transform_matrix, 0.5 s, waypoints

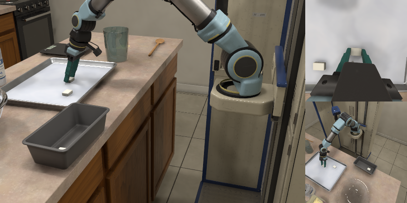R 127 -783 22, -1 -35 -94, -100 1 0, 35. Camera 1266 -95 522, -87 -26 -43, -29 96 0
matrix: -0.012 -1.000 -0.008 0.127 -0.936 0.014 -0.351 -0.783 0.351 0.003 -0.936 0.022; gripper: 0.035

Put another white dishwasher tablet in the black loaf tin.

matrix: -0.013 -1.000 -0.005 0.138 -0.935 0.014 -0.353 -0.778 0.353 0.000 -0.936 0.073; gripper: 0.025
